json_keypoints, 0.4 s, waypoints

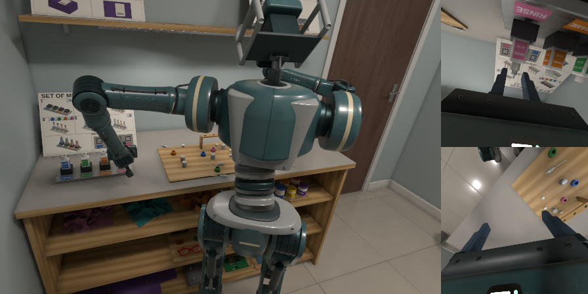R 417 3 256, 0 0 -100, 0 100 0, 110. L 192 592 108, 82 50 -29, -52 86 1, 31. Base. Camera -767 36 663, 89 11 -44, 17 -98 8
{"right": {"points": [416.5, 3.0, 376.1, 416.5, -62.0, 256.1, 416.5, 68.0, 256.1]}, "left": {"points": [94.0, 531.8, 142.6, 178.8, 613.4, 108.1, 205.2, 569.8, 107.4]}, "base": [0.0, 0.0, 0.000]}

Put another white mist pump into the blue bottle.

{"left": {"points": [118.8, 528.3, 176.3, 199.3, 609.1, 130.1, 228.4, 562.7, 132.1]}, "base": [-0.2, 0.0, 0.000]}
